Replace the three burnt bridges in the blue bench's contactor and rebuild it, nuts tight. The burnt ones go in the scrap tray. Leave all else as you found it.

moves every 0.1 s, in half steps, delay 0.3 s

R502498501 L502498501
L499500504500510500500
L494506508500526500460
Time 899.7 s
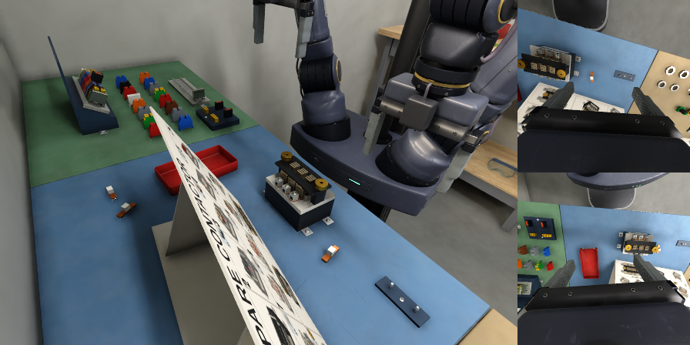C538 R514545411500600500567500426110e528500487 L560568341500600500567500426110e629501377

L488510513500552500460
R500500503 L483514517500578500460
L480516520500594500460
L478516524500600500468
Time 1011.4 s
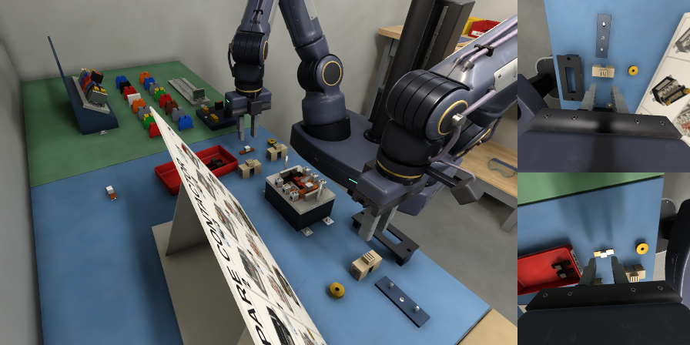C538 R499608427500600500586500551028e515505490 L554597335500600500416500446027e619505365

R502516501
R500532500
R500538500
R502536501
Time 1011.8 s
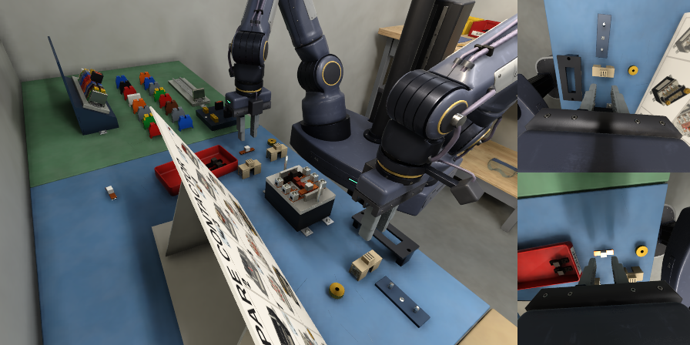C538 R499609427500600500584500554028e515505490 L554597335500600500416500446027e619505365

R503526502
R502514501499500502481
R502508501
hold
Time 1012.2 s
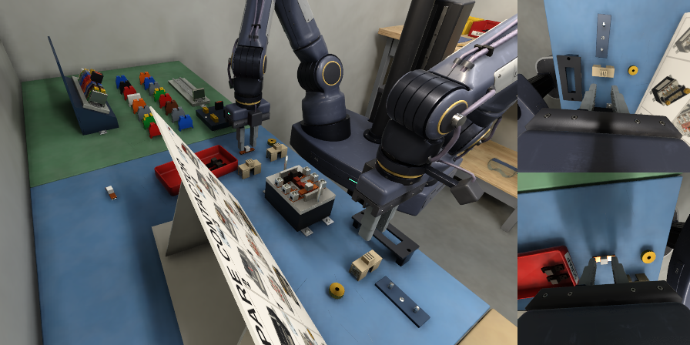C538 R499617427500600500584500554028e510508487 L554597335500600500416500446027e619506365

hold
hold
hold
hold
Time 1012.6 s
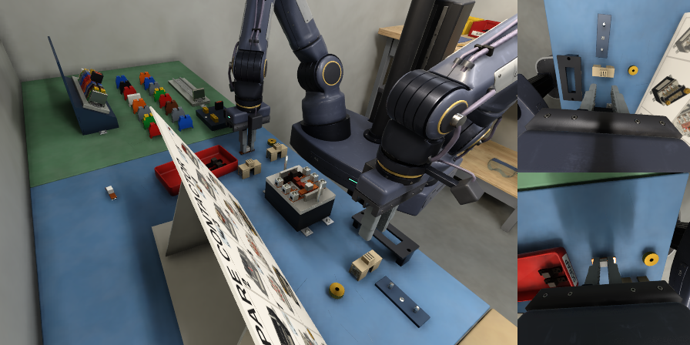C538 R499619427500600500584500554013e509508486 L554597335500600500416500446027e619505365

R503484500
R504464495
R515436476
R527414453
R541406429
R553408410
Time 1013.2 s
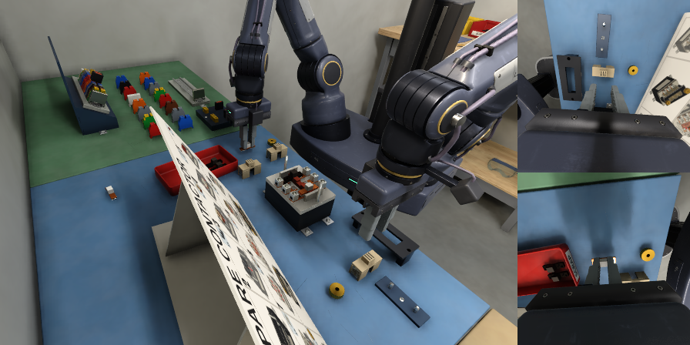C538 R500613426500600500584500554013e511507487 L554597335500600500416500446027e619505365

R557432401
R558456399
R558478399e472524408
R556494402
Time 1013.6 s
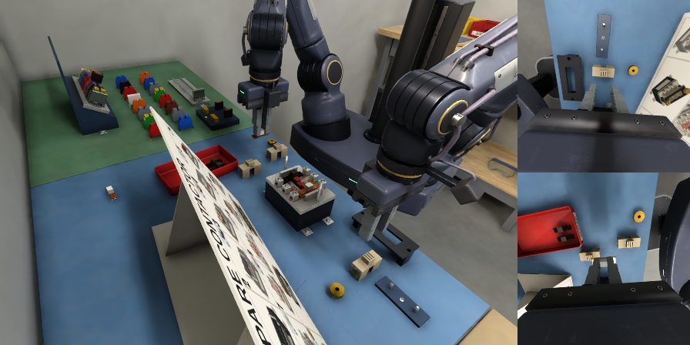C538 R509594409499600500584501554013e514505484 L554597335500600500416500446027e619505365

R556500402
R553502410
R541512433
R525524459
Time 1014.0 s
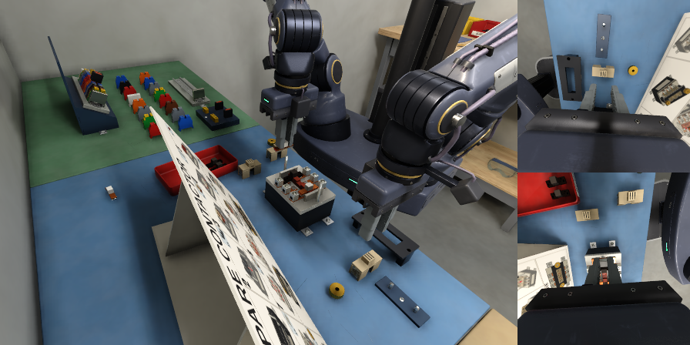C538 R521590387500600500584500554013e509510464 L554597335500600500416500446027e619506365

R510532483
R504536495
R500524503
hold
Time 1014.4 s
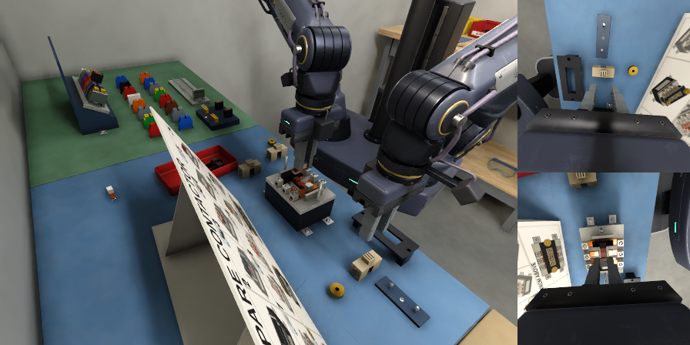C538 R529594374500600500584500554013e511515448 L554597334500600500416500446027e619505365

hold
hold
hold
hold
R499498504
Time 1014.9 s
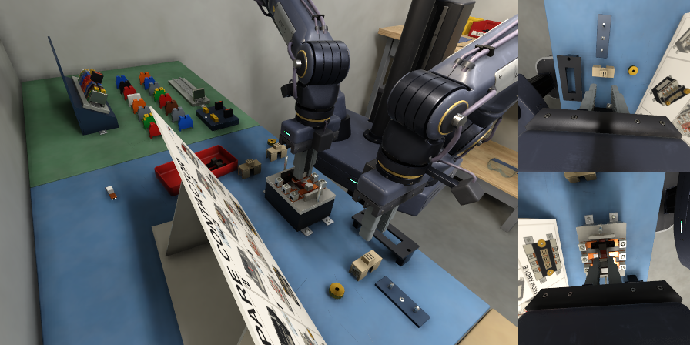C538 R529598374500600500584500554013e510516446 L554597334500600500416500446027e619505365

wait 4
R500500500
R500504500
R500506503
R500508503
R500508503
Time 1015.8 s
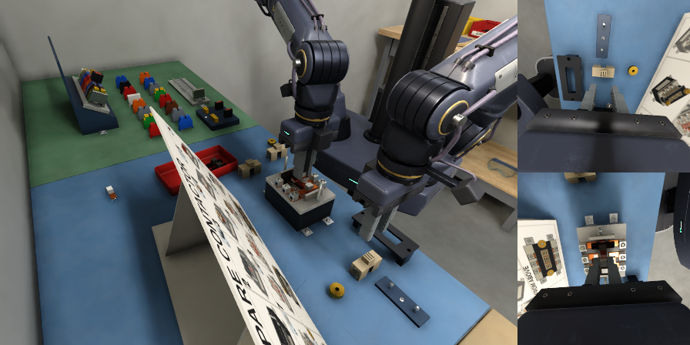C538 R529598374500600500584500554013e510516446 L554597335500600500416500446027e619505365

R500508503
R500506503
R500506503
R500508503
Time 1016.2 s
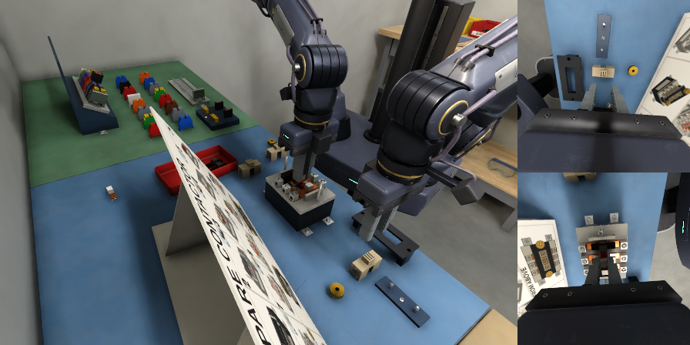C538 R529600374500600500584500554013e510516446 L554597335500600500416500446027e619505365

R502506501
hold
hold
R500498503
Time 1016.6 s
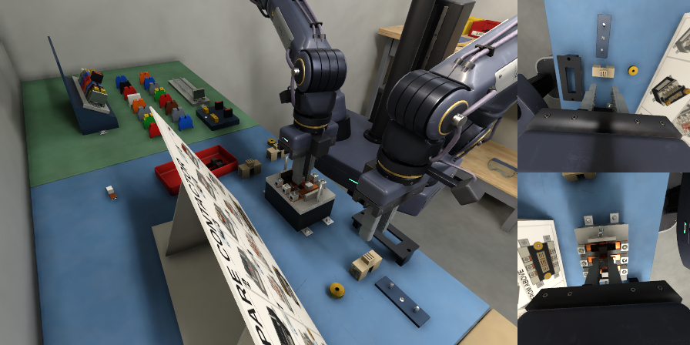C538 R529602374500600500584500554013e509517445 L554597335500600500416500446027e619505365

hold
R500500503500500500514
hold
hold
R500498503
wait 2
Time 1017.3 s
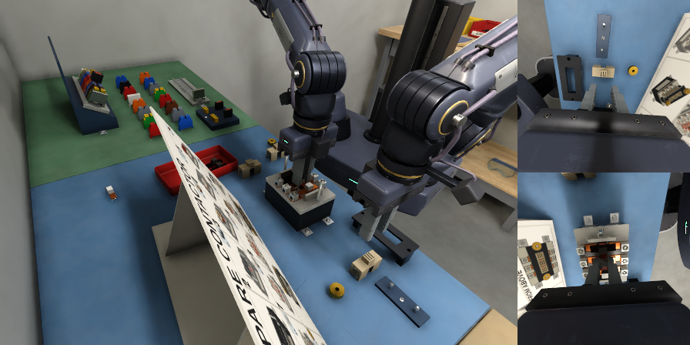C538 R529602374500600500584500554015e509517445 L554597334500600500416500446027e619505365

R502490501
R502476501
R498468506
R491464516
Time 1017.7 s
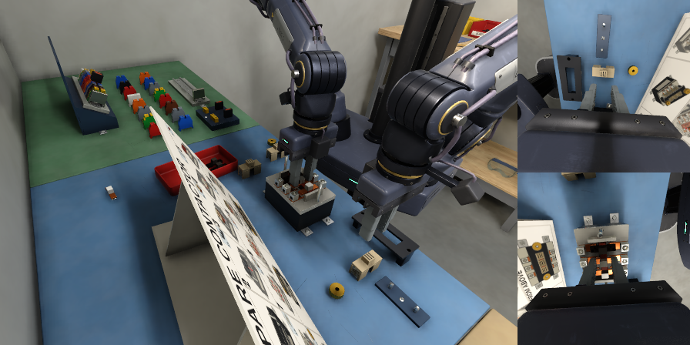C538 R529602374500600500584500554027e509517445 L554597334500600500416500446027e619505365

R485472524
R485486528
R487496525
hold
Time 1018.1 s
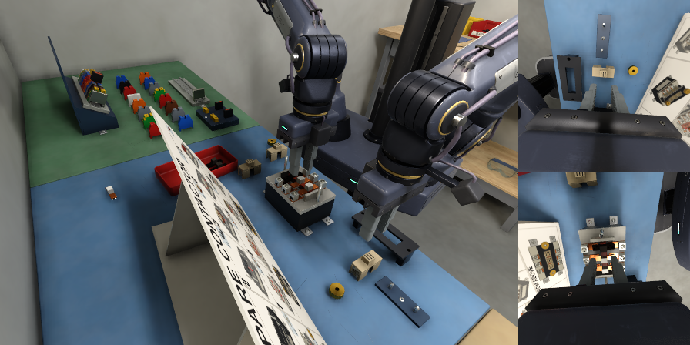C538 R528595376500600500584500554027e510515448 L554597334500600500416500446027e619505365

hold
hold
hold
R500512503
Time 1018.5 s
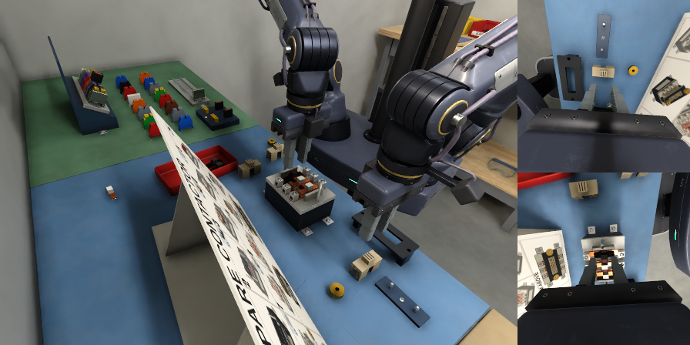C538 R525594379500600500584500554027e509513453 L554597335500600500416500446027e619505365

R500524503
R500528503
R499522502
R500516500
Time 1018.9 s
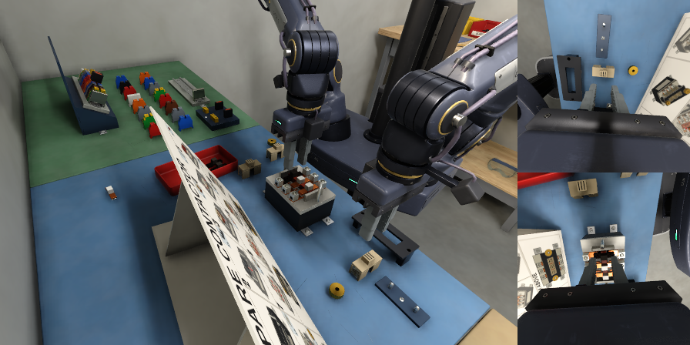C538 R526596379500600500584500554027e509513452 L554597335500600500416500446027e619505365

R502512501500500500483
R500508503
hold
hold
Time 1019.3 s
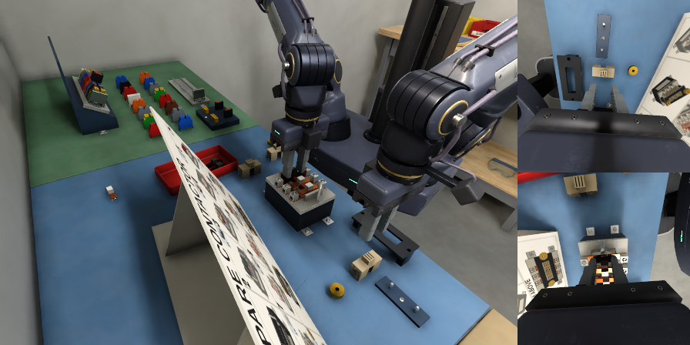C538 R525601379500600500584500554027e508515451 L554597335500600500416500446027e619505365

hold
R502498501
R502498501500500500496
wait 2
R500486503
R500468503
R498446503
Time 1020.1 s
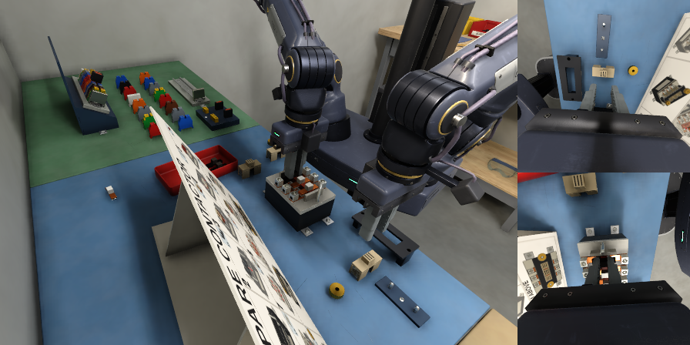C538 R525602379500600500584500554013e508515450 L554597335500600500416500446027e619505365

R488436506
R458444517500498500500e489494532
R427468526500494500500
R402492533500492500500
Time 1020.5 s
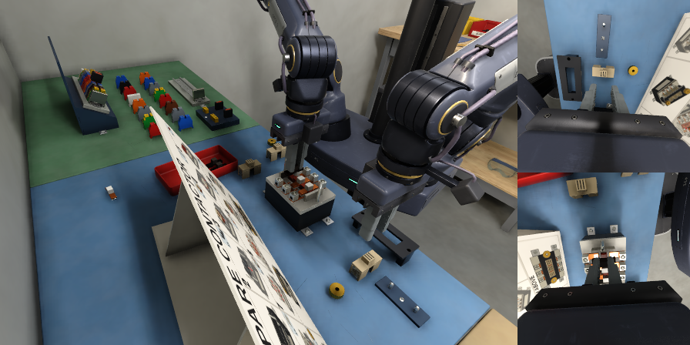C538 R525596379500600500584500554013e509513452 L554597335500600500416500446027e619505365

R391512538500492500500
R389530538500494500500
R389542538500494500500
R389546538502494501500
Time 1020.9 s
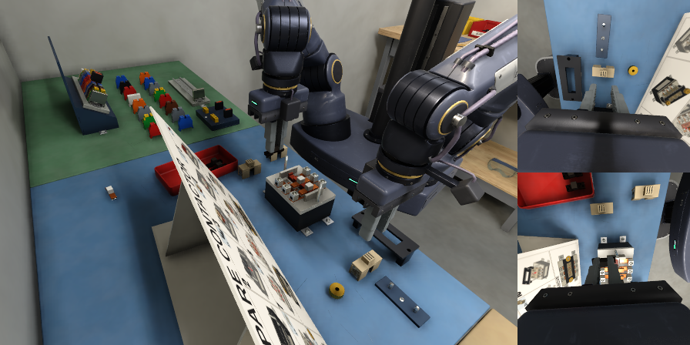C538 R511588384500600500582500557013e506513460 L554597335500600500416500446027e619505365

R393546536
R409548530499498502500
R431546524
R463532513
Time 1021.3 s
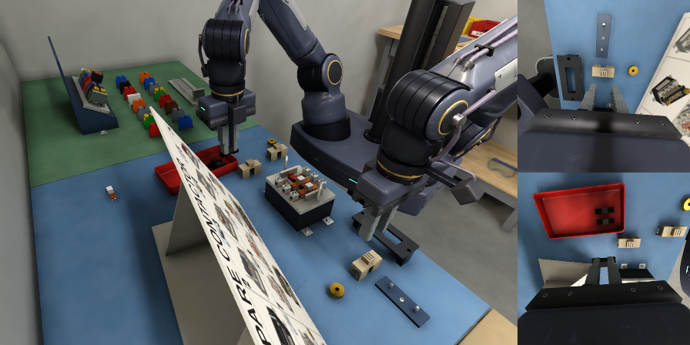C538 R486596392500600501579499561013e499517466 L554597335500600500416500446027e619505365

R488520506
R500508503
hold
hold
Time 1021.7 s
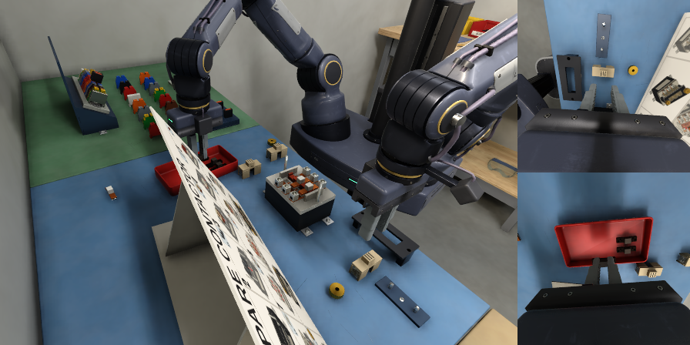C538 R471606397500600500579500562013e493522468 L554597335500600500416500446027e619505365

hold
hold
hold
R503498500
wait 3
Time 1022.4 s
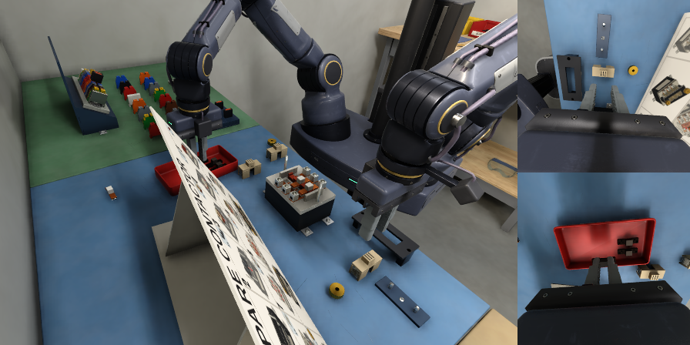C538 R470607397500600500579500562013e493522467 L554597335500600500416500446027e619505365

R500516503
R500532503
R502538501
R500534500
R502526501
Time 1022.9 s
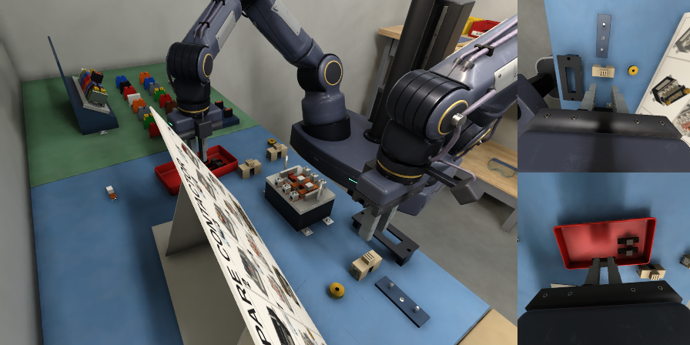C538 R471609397500600500579500562013e493523467 L554597335500600500416500446027e619505365

R502516501
R502506501
R502502501500500500514
hold
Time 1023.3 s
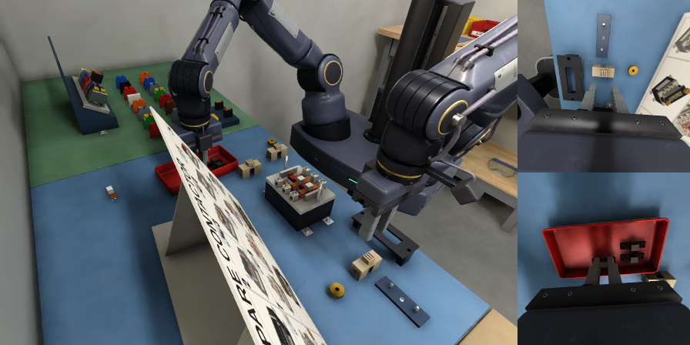C538 R470616397500600500579500562013e491525465 L554597335500600500416500446027e619505365

hold
hold
hold
hold
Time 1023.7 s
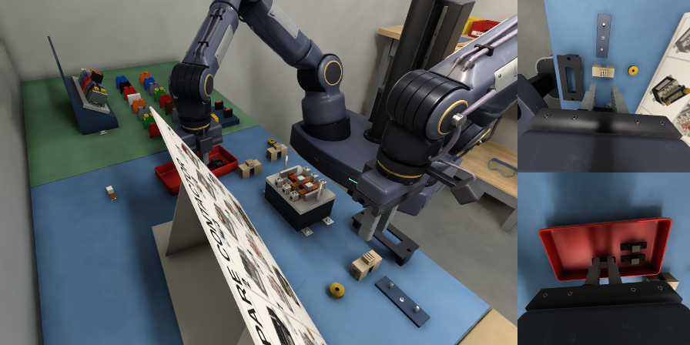C538 R471617397500600500579500562018e490526465 L554597335500600500416500446027e619505365

R500482503e498502506 L509514494500500500504
R499466502 L514526488
R496454499500506500500 L513528489
R489456495498514499500 L505520496
R463470486495538496500 L502512501
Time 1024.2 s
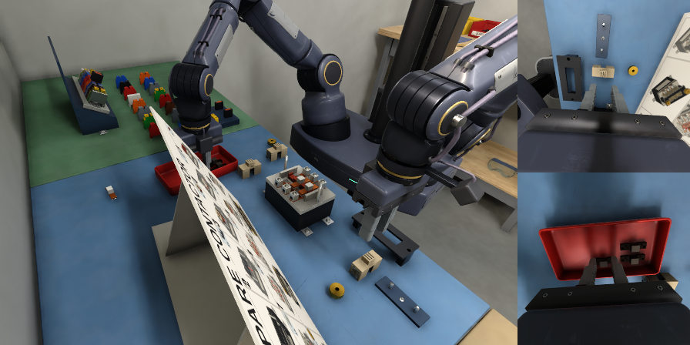C538 R470616397500600500579500562027e490526466 L555598334500600500416500446027e619506365

R438488477491562496500
R418498470488582496500 L502500501
R407500468485590497500
R403500467484594501500
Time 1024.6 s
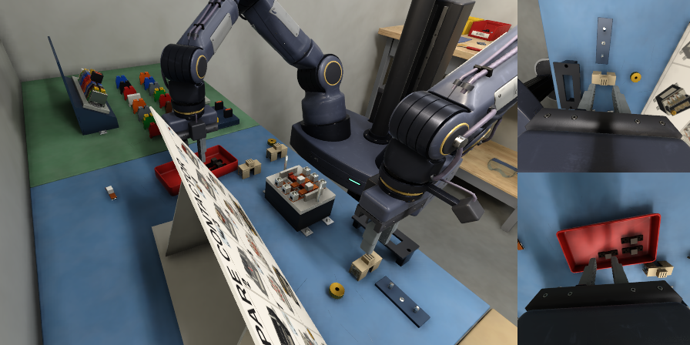C538 R467608395501600499586500550027e491525466 L556603333500600500416500446031e618507363

R400498465485596504500
R403498464485592507500
R402498469487590508500
R423498477490572507500
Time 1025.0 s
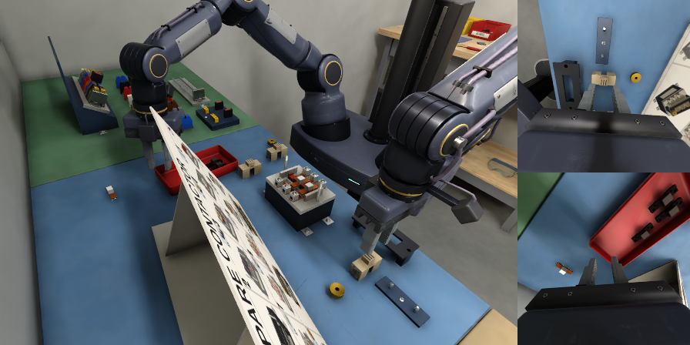C538 R447608388499599488599500486027e488531460 L556603333500600500416500446031e618507363

R445500485493552507500
R474502491496526505500
R494502498
hold
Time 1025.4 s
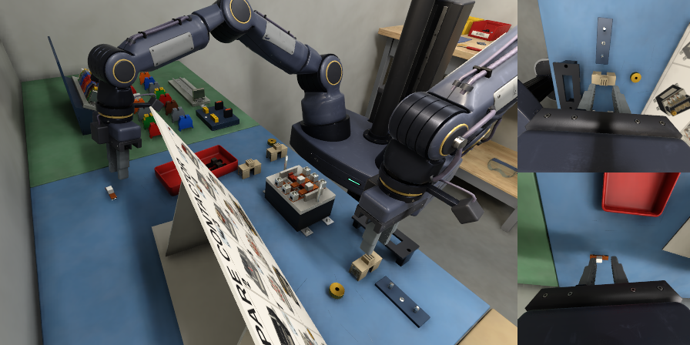C538 R426608381485598484571499430027e487539449 L556603333500600500416500446031e618507363

R500500503
hold
hold
R502514501500502500500 L502516501500498500500
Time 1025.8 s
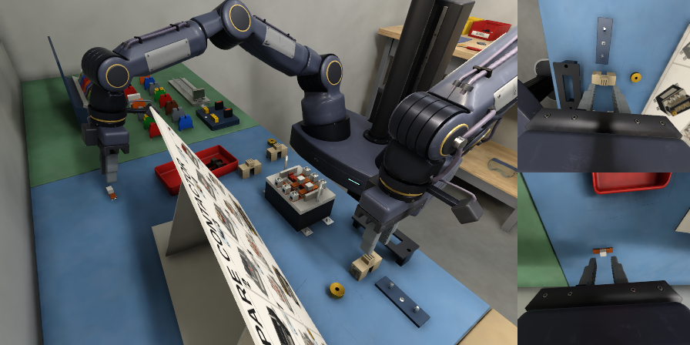C538 R423608380482597485562499422027e487541446 L556603333500600500416500446031e618507363

R500530503 L502532501
R497538500 L500538500
R494534498 L500534500
R497524498 L502524501
